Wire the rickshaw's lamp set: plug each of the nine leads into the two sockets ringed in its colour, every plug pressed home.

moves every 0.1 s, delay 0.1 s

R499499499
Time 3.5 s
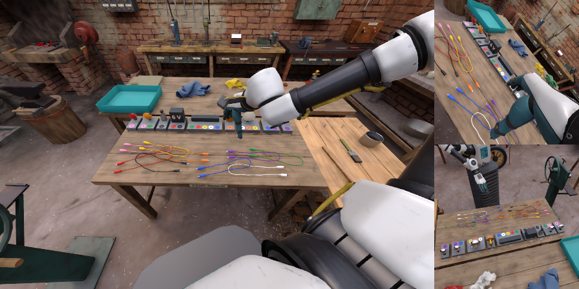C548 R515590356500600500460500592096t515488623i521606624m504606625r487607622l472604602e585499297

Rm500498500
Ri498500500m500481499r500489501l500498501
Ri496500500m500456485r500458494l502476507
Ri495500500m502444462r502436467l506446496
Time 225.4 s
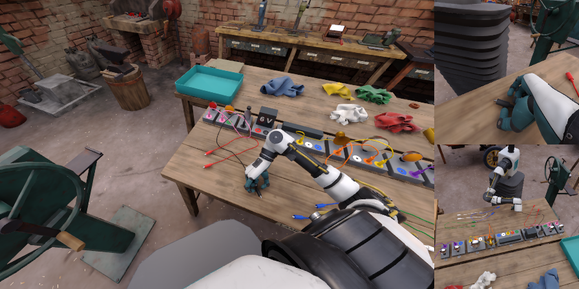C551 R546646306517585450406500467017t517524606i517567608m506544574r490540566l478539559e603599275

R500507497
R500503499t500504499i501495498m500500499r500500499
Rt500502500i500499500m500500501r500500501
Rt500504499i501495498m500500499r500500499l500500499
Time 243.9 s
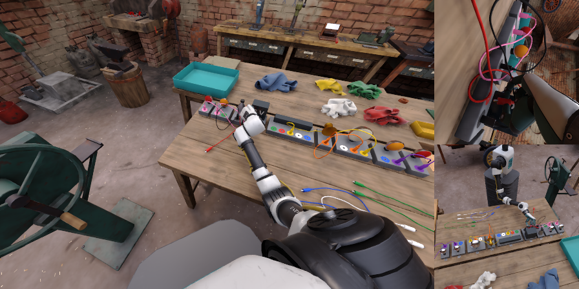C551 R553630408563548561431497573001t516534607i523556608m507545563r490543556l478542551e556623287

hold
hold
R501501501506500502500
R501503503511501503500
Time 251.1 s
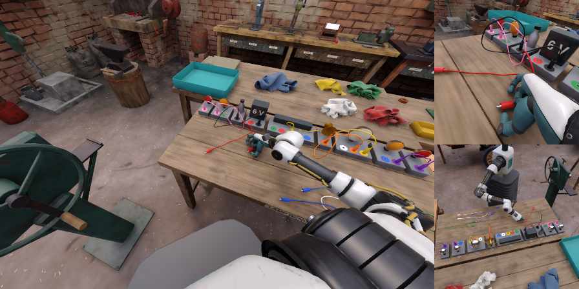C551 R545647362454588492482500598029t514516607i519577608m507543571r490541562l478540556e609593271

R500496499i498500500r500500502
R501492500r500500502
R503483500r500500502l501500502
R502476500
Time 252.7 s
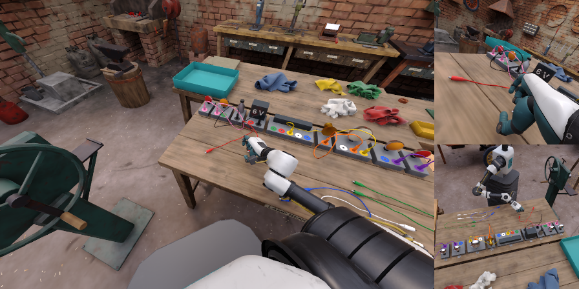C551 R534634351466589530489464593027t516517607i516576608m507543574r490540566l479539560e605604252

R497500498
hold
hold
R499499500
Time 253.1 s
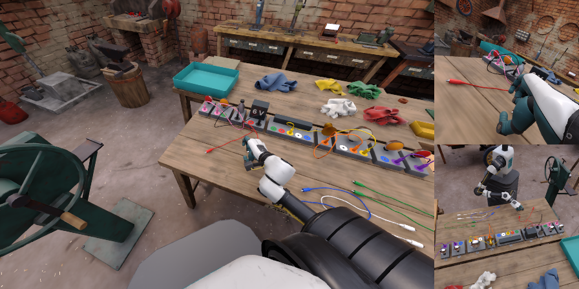C551 R534634350468587538493458590027t516517607i516576608m507543574r490540566l479539560e599611245

B499500500
B490500500
B476499500
B463499500
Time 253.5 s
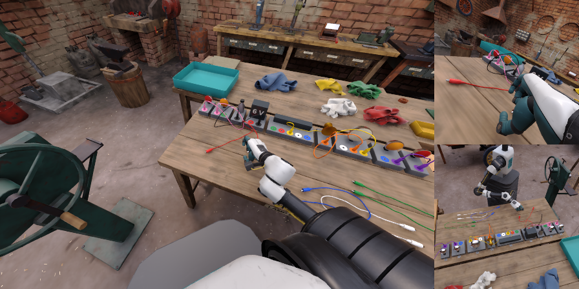C551 R534634349468587537493458591027t516517607i516576608m507543574r490540566l479539560e600610244

B460499500
B468499500
B484499500
hold
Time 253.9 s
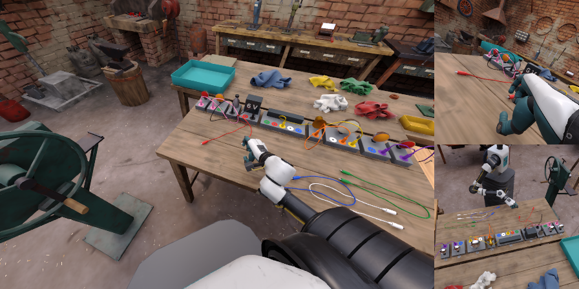C551 R533633350467586538493457590027t516517607i516576608m507543574r490540566l479539560e598610247

hold
hold
hold
hold
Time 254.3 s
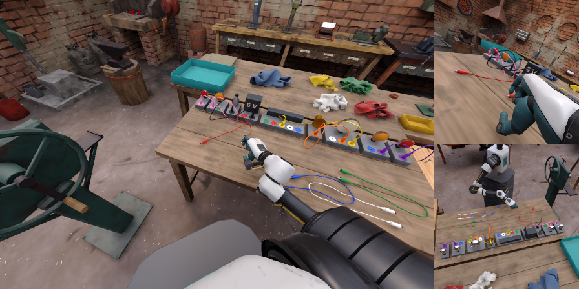C551 R534634349468587537493458591027t516517607i516576608m507543574r490540566l479539560e600610244

hold
hold
hold
hold
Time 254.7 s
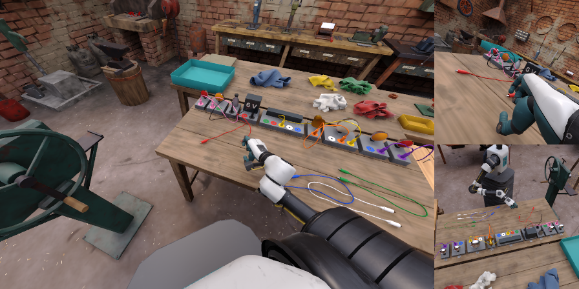C551 R534634350468587538493458590027t516517607i516576608m507543574r490540566l479539560e599610246

R500497506498502497500
R501495511496504493500
R502495516493505490500
R502497519489505488500
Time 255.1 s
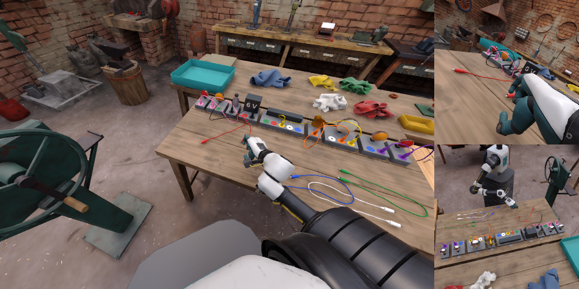C551 R535633352474590536494462592027t516517607i516576608m507543574r490540566l479539560e593616250

R503497524484504486500
R504497527478502485500
R506498530473496489500
R507498531470490495500
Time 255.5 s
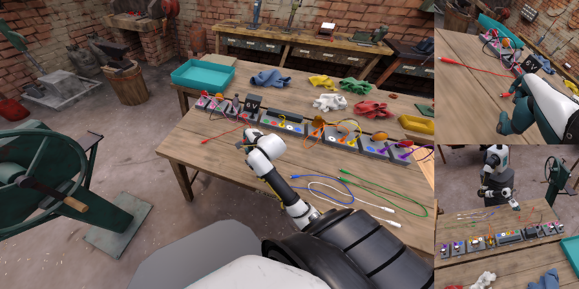C551 R537633360491598517493482598027t516517607i516576608m507543574r490540566l479539560e580622264

R509497529472484503500
R509497526477480510500
R510498523484477516500
R509498522489475520500
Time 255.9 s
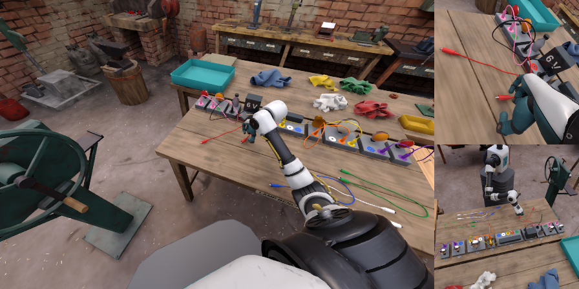C551 R541633372490596473468522592027t516517607i516576608m507543574r490540566l479539560e580608293

R508498521495475522500
R507499520499478522500
R507500517502482519500
R505502513503486516500
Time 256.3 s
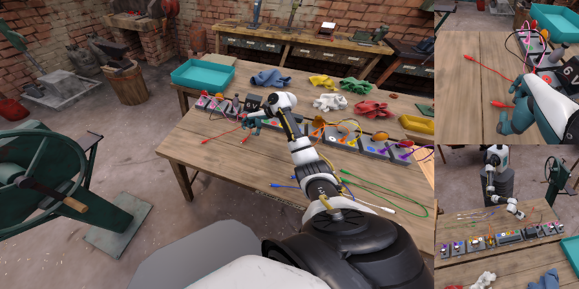C551 R543633379475589461437516576027t516517607i516576608m507543574r490540566l479539560e578601302

R503503507503490511500
R502503504503493507500
hold
hold
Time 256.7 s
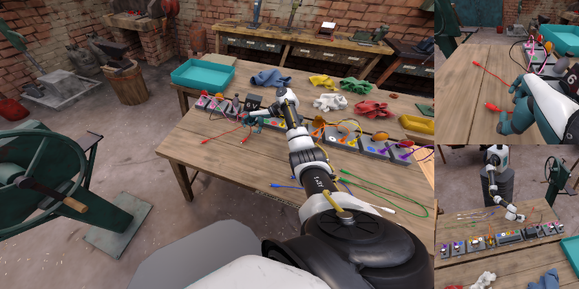C551 R545634384466585459423500564027t516517607i516576608m507543574r490540566l479539560e573595310

hold
R499498498500500500500
R499499498t501504500i501495500
R495505493500502500500t501506500
R491513486500505500500i501495500
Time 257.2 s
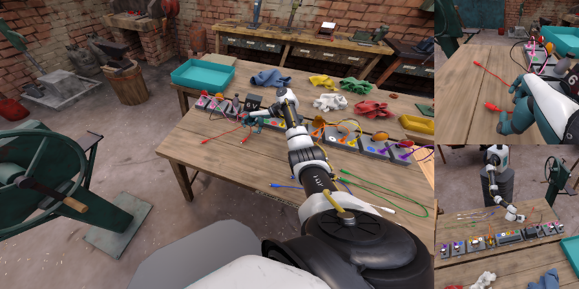C551 R545635384466585459423500564026t516518607i516576608m507543574r490540566l479539560e573595310

R490519481500507500500i500495500
R490520482501507500500i500495500
R492518487501505500500
R494516491t500503500
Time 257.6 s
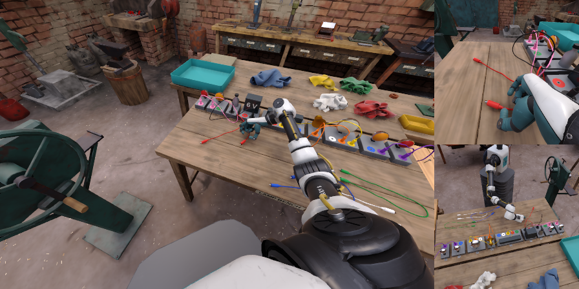C551 R541642378463585462429500570017t517524607i517569608m507543574r490540566l479539560e579602301

R496512495
R497508497t500500499i500498499
Rt500505497i501492497m500500498r500500498l500500498
R499500497t500501499i500498499m499500500r501500500l500499500
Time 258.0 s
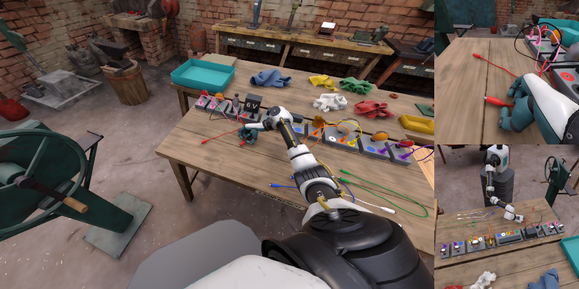C551 R539648376462585463430500571014t517526606i517566607m507543574r490540566l479539560e579605298

Rt501507498i501495498m500500498r500500498l500500498
Rt500499501i499505502m500500502r500500501l500500501
Rt500498502
Rt500501502i500497502
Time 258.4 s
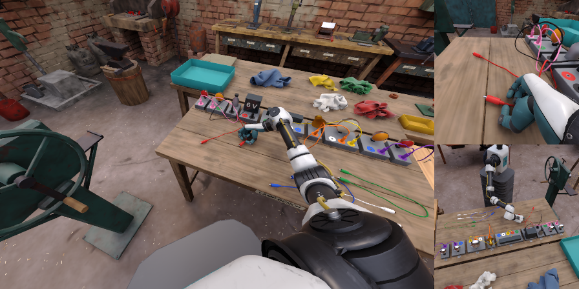C551 R539648376462585463430500571007t517530605i518562606m506543572r490540565l478539558e579605298

R500499499t500503501i500496501
Rt500504500
Rt500504500i501495500
Ri501495500
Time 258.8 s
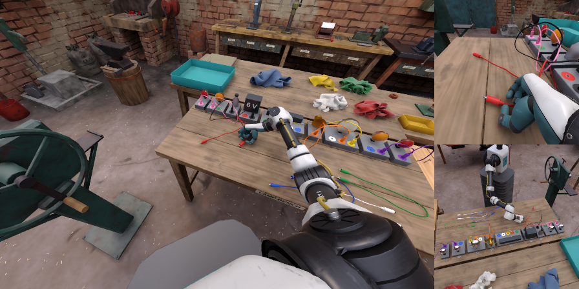C551 R539648376462585463430500571005t518532606i518561608m506543574r490540566l478539560e579605298

Ri501495500
Rt499503500i500495500
Ri500495500
Rt499503500i500495500
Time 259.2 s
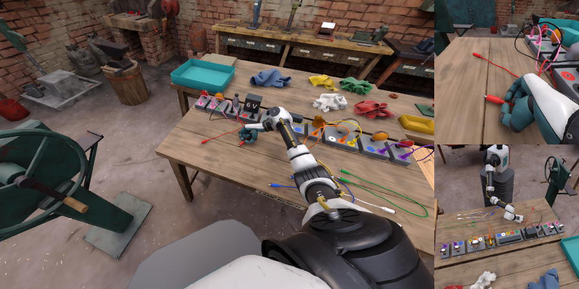C551 R539648376462585463430500571000t518534606i519555608m506543574r490540566l478539560e579605298

Rt500498500i501495499
Ri501495499
Rt500501499i501498499m500500499
Rt500505499i501497498m500500497r500501498l501500498
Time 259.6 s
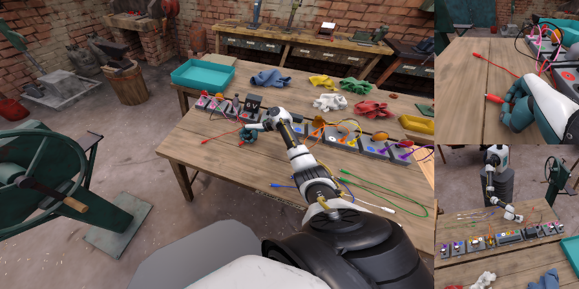C551 R539648376462585463430500571000t518534606i519551608m507543574r490540566l478539560e579605298

Rr500500497
Rt500505498m500500497l501500497
Ri500496497m500500497r500500497
Rm500500497r500500497l500500498
